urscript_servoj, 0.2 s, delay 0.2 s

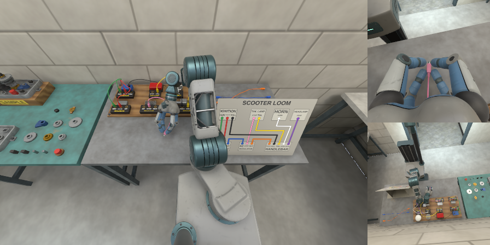R joints -33 22 42 99 -69 71 39, 375 274 915, -71 17 -68, 63 58 -51, 23, tips 0 -21 156, 20 0 156, 0 20 156, -20 0 156. Torso joints 576. Base. Head 2 56. Camera 11 165 1536, 55 2 -83, 3 -100 0
servoj([-0.5737, 0.3841, 0.7365, 1.7287, -1.1958, 1.2462, 0.6852])
rq_move(219)
set_thumb([0.000, -0.021, 0.156])
set_index([0.020, 0.000, 0.156])
set_middle([0.000, 0.020, 0.156])
set_ring([-0.020, 0.000, 0.156])
set_torso([0.576])
set_base([0.000, 0.000, 0.0000])
set_head([0.0316, 0.9822])

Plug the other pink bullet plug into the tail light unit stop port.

servoj([-0.6297, 0.3773, 0.5025, 1.7406, -1.1095, 1.2218, 0.5853])
rq_move(220)
set_thumb([0.000, -0.022, 0.156])
set_middle([0.000, 0.019, 0.156])
set_ring([-0.018, 0.000, 0.156])
set_base([0.000, 0.000, -0.0003])
